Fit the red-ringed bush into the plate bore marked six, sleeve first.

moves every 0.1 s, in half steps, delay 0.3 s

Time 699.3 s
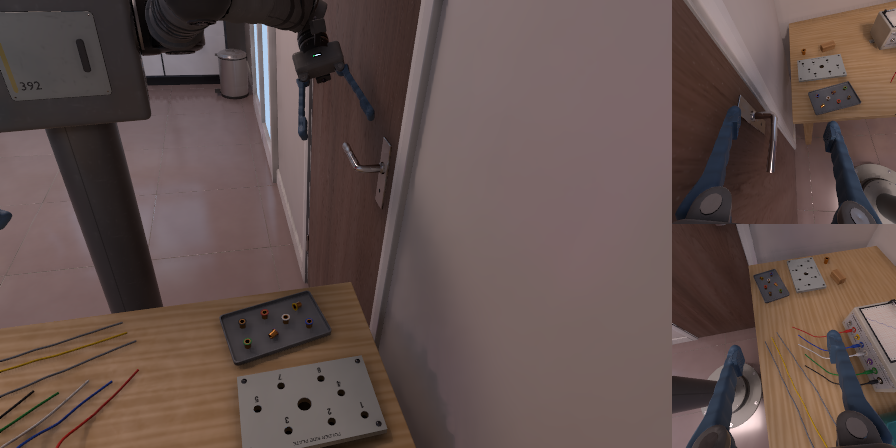C537 R382605369574568505516490402124e261594387 L506589453530565430406531488124e451526426

hold
L498500478502506494500
L492502443507516485493
L492504404514524470500
L494506380517532457487
L496508377517534450500e373648447
L502510389512534450500
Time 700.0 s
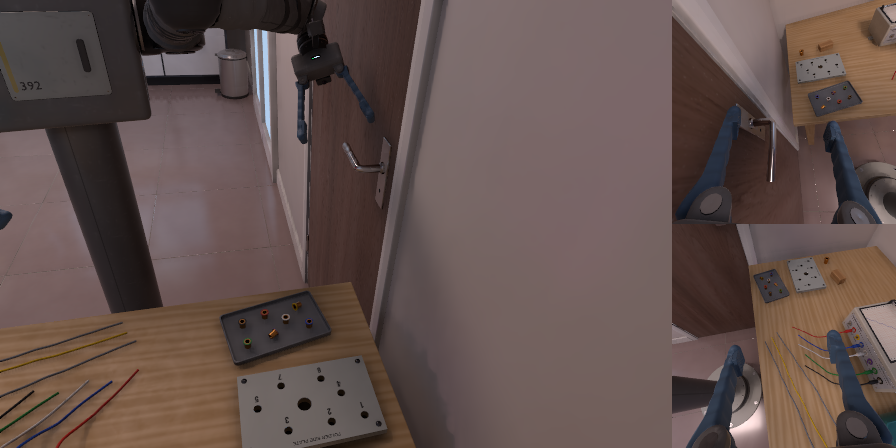C537 R382604369573568505516490402124e261594387 L505589448530565430407536494122e448529423

L508508401509532451500e425646488
L513510403507538447494e449662506
L518512394507550437500e468660518
L522514392508558429493e486644527
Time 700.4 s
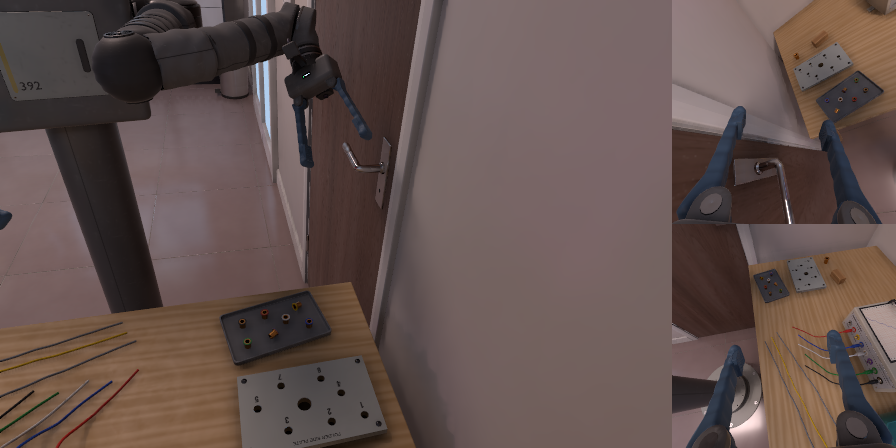C537 R382605369573568505516490402124e261594387 L505591427534563430422560516111e427552414

L523514398506562425500e500634536
L518514410507560424494e508630545
L510514423507556424500e512628553
L501514434510554423493e520634567
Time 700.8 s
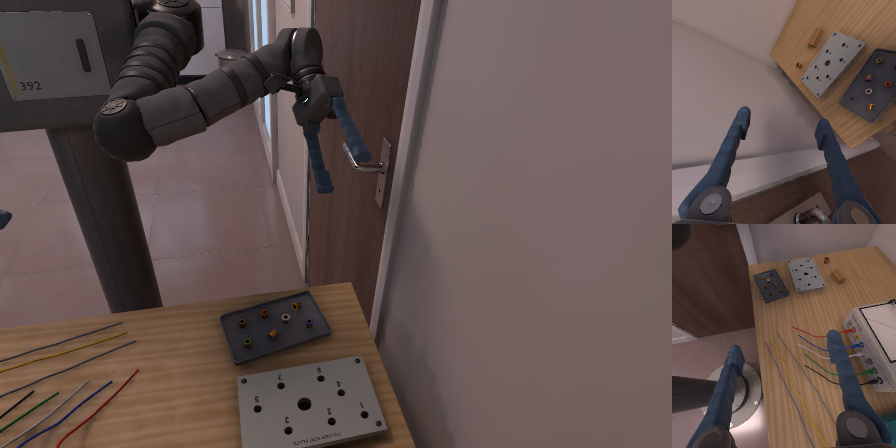C537 R382605369573568505516490402124e261594387 L509593409534555424457581539098e419579415

L491514444512554425500e525618568
L486514453515556427494e528594564
L482514462518558430500e535572556
L480514471522558431493e546564557
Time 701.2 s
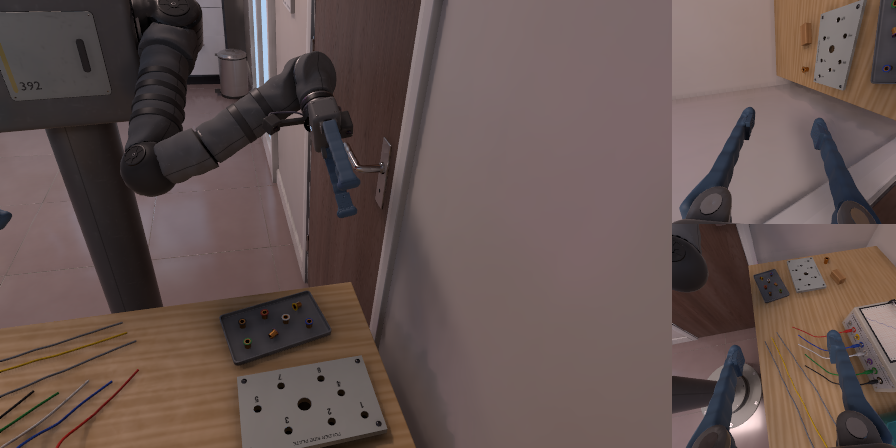C537 R382605369574568505516490402124e261594387 L510595396529547416512585551086e421601424

L478516477528556433500e558560562
L479516481533556434494e572554567
L483520486537554438500e583546572
L488524490540552440493e592536574
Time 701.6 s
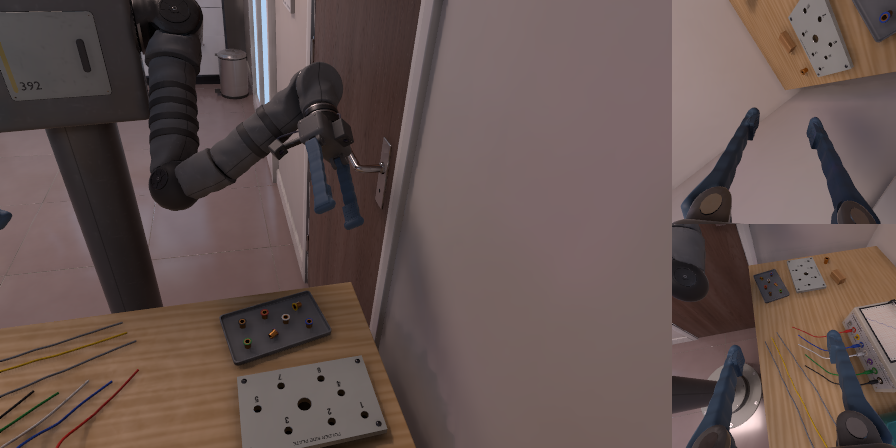C537 R382605369574568505516490402124e261595387 L507598389519548414561563548073e427616435

L491528495543550440500
L496532499545548441494
L499536502546548442500
L499542504546546442493
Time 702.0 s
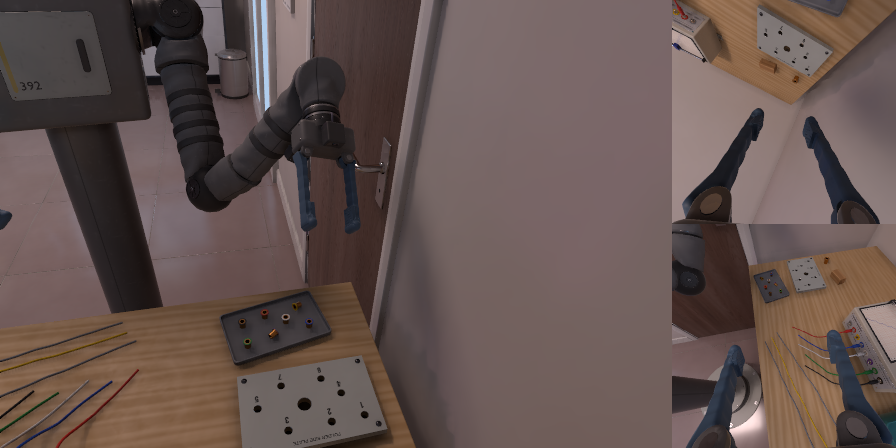C537 R382605369574568505516490402124e261595387 L504602386513562422592523533061e440625447

L498548509547544445500e573500566
L493552512547544445493
L490556515548544449500
L483560517549542452500
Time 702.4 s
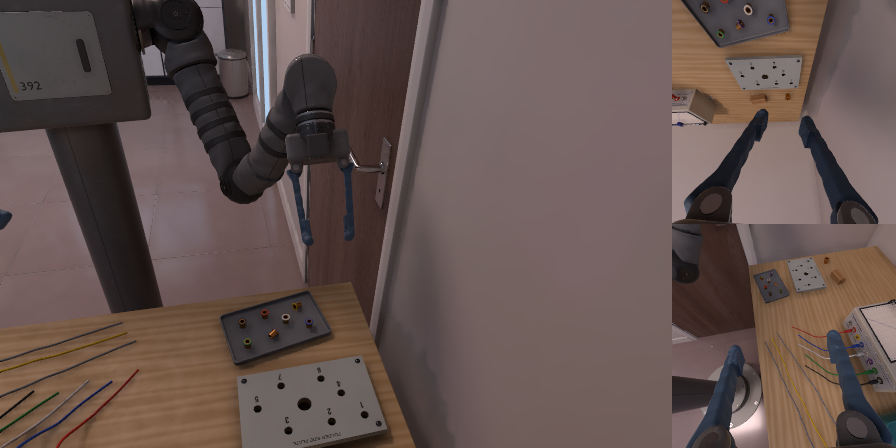C537 R382605369574568505516490402124e261595387 L503608386518577438598482506048e456626459

L478562518550540453500
L471566517549538455500
L466568517551536456500e551474533
L460570514551536459500e549466522
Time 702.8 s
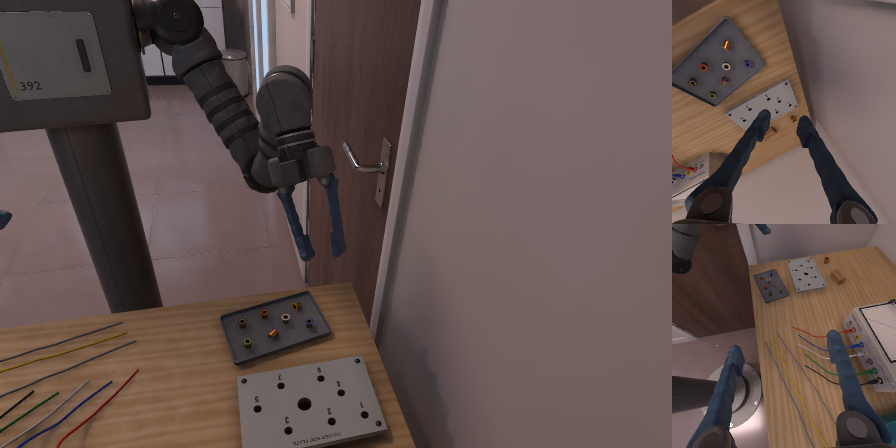C537 R382605369574568505516490402124e261594387 L501618389530585457585456472041e466625469

L456570516553536463500
L450570514555536470500
L445572515557536474500
L440570514559536478500e537428453
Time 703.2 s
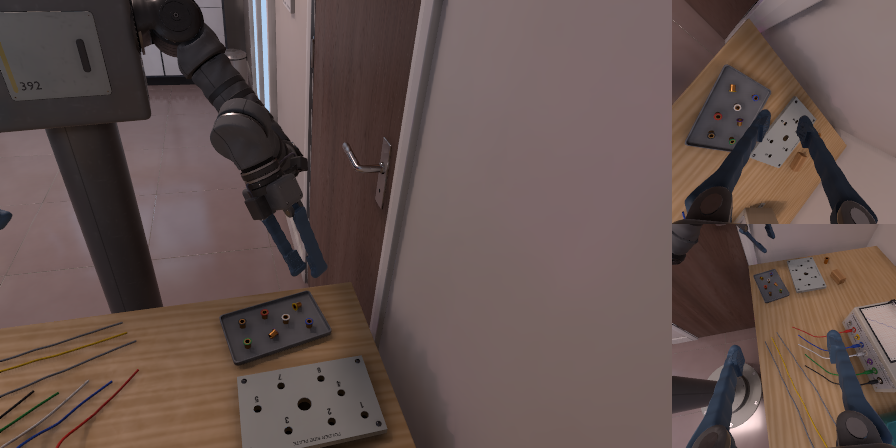C537 R382605369573568505516490402124e261594387 L495630391546585476562450440041e475621476

L440568514558534482500e532416438
L448564517556528488500e521418432
L455558518552524493500e503436433
L463546514543520494500e492454440
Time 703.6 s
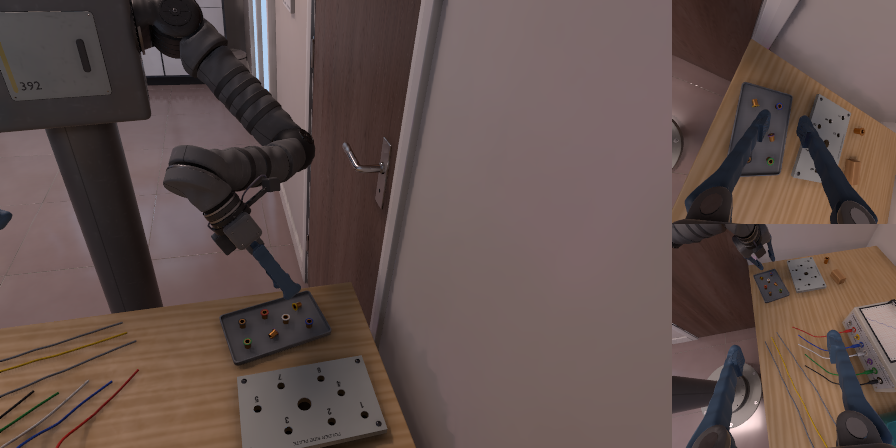C537 R382605369573568505516490402124e261594387 L485643393557582494539467414041e482612472

L470536509534516496500e485470452
L479524507522510498500
L489514504513506500500
hold
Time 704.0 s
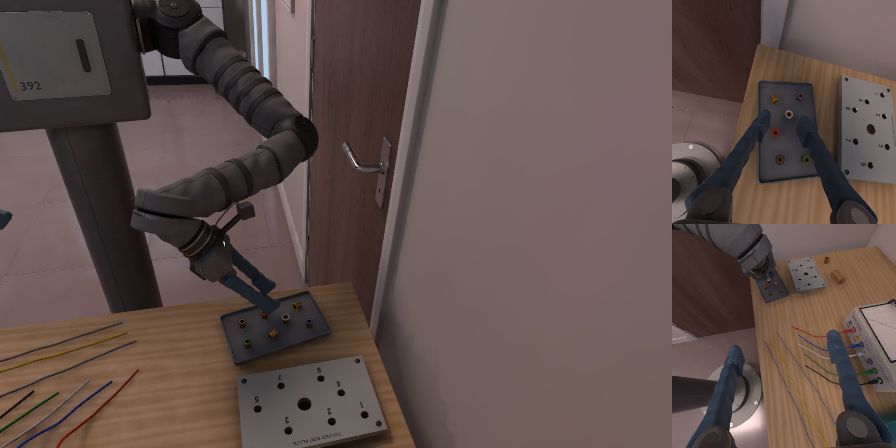C537 R382605369573568505516490402124e261594387 L477652396562578509524492403041e484599460

hold
hold
L500506500500500500483
L502512501
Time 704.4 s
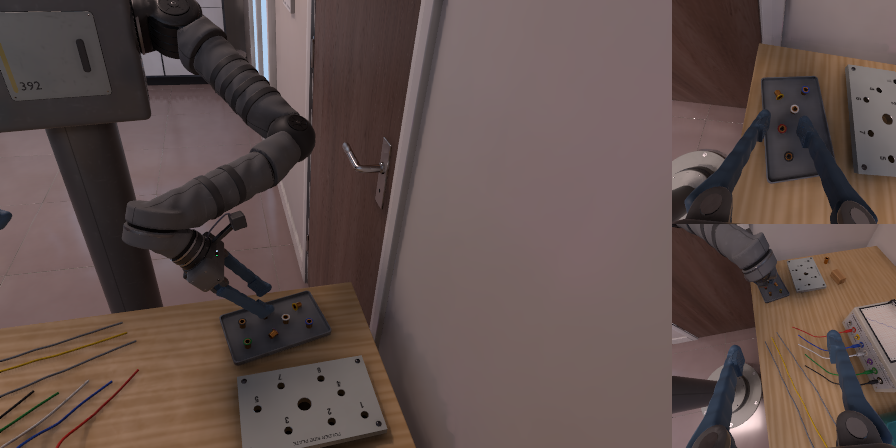C537 R382605369573568505516490402124e261594387 L475655397563576513521500402041e482597456

L503520500
L503522500
L503524500
L502522501
L500520500
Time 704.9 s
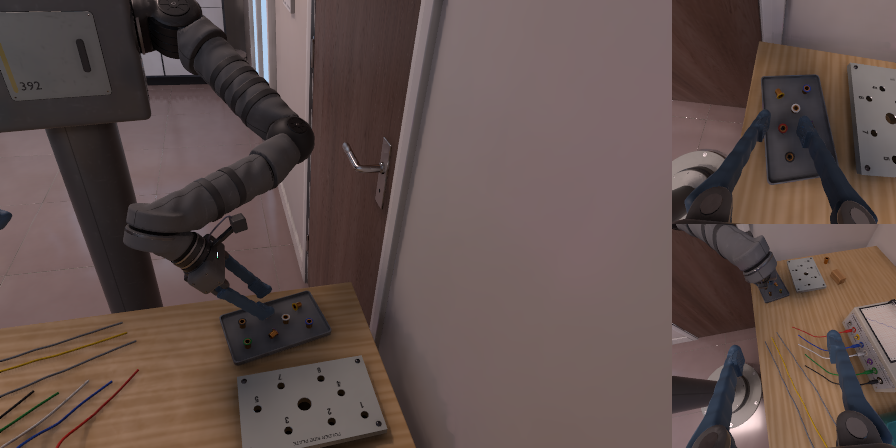C537 R382605369574568505516490402124e261594387 L476656397563576513521500402041e482599456

L500516500
L500510500
hold
hold
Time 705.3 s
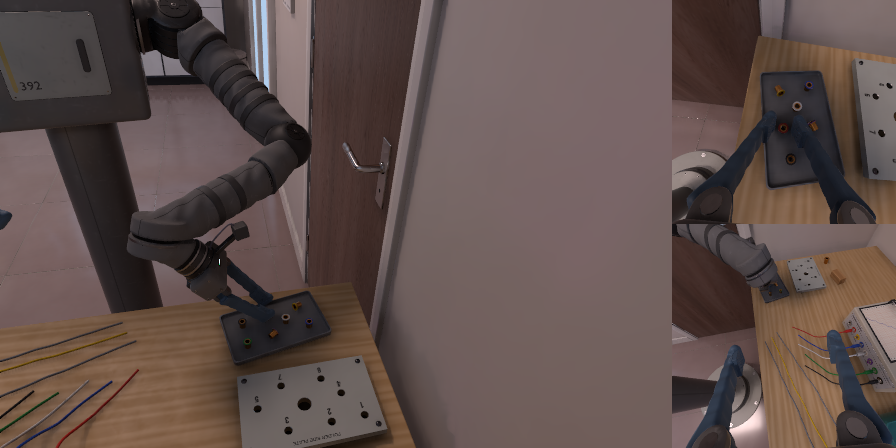C537 R382605369574568505516490402124e261594387 L476660397563576513521500402024e480603457

L500500500500500500476
hold
hold
hold
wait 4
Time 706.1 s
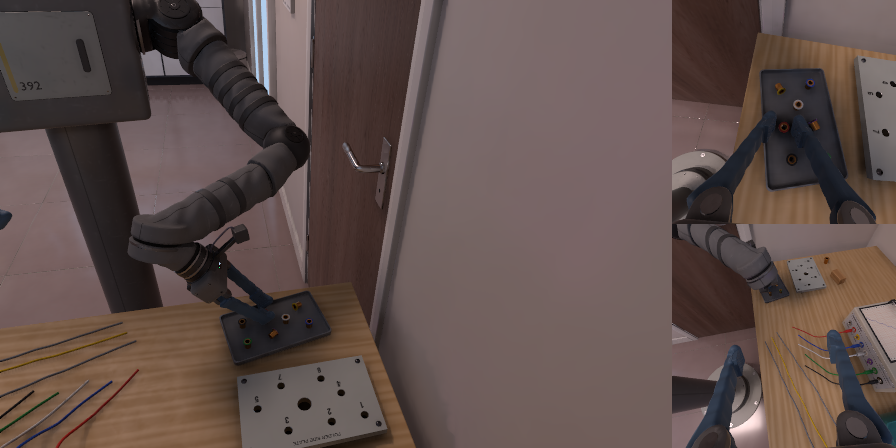C537 R382605369574568505516490402124e261594387 L476662397563576513521500402024e480604458

hold
hold
L501490498
L502478497
L510468485
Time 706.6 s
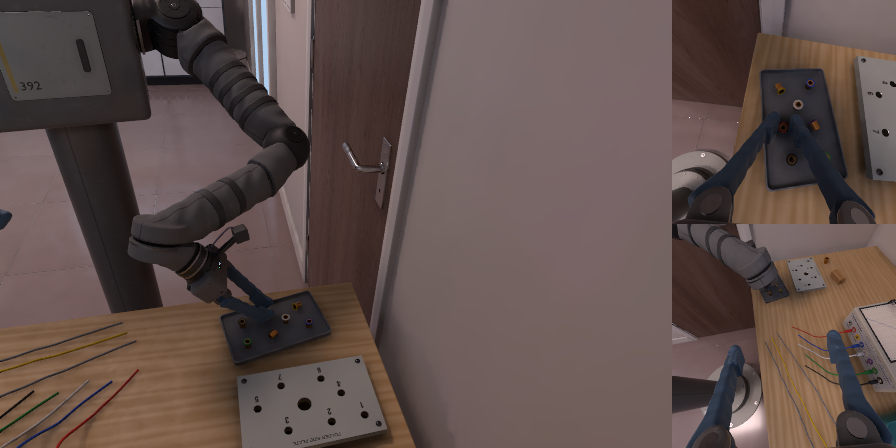C537 R382605369574568505516490402124e261594387 L476662397563576513521500402015e480604458

L518464471
L533468447
L545476428
L554484413e463504460
